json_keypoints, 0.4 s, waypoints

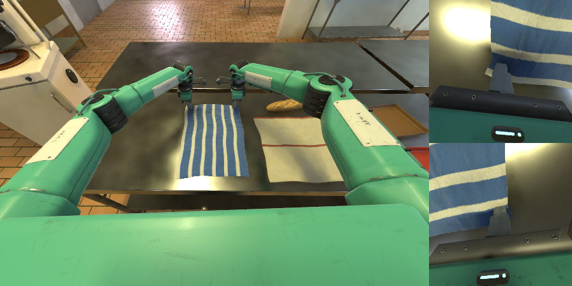R 772 -134 14, 1 1 -100, 100 -2 1, 0. L 773 117 14, 2 0 -100, -100 0 -2, 0. Base. Camera 128 -3 584, 57 -2 -82, -3 -100 0
{"right": {"points": [770.2, -135.6, 133.7, 761.6, -134.0, 13.6, 781.6, -134.4, 13.8]}, "left": {"points": [770.1, 116.8, 133.6, 762.5, 116.7, 13.4, 782.5, 116.6, 13.8]}, "base": [0.0, 0.0, 0.000]}

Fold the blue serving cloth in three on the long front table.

{"right": {"points": [770.7, -135.4, 135.8, 754.2, -133.8, 15.6, 789.2, -134.4, 15.9]}, "left": {"points": [770.8, 117.9, 135.7, 754.9, 117.8, 15.5, 789.9, 117.7, 16.0]}, "base": [-0.1, 0.0, 0.000]}
